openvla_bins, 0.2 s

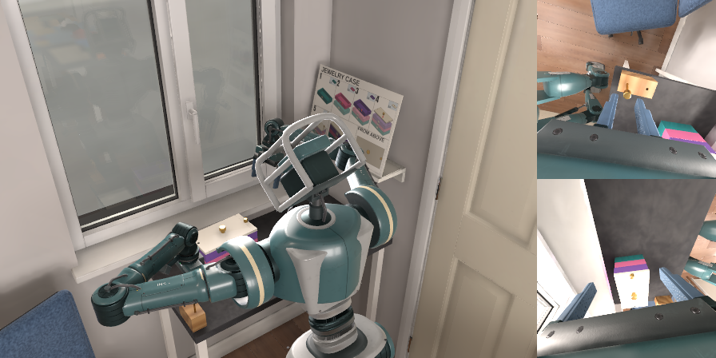R -14 1 1872, -17 92 34, 69 36 -63, 110. L -237 338 1520, 2 86 51, -57 -41 71, 31. Base. Camera 1240, -2 -85 -52

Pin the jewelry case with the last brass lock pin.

128 128 128 128 128 128 255 127 131 130 128 128 128 71 128 128 128
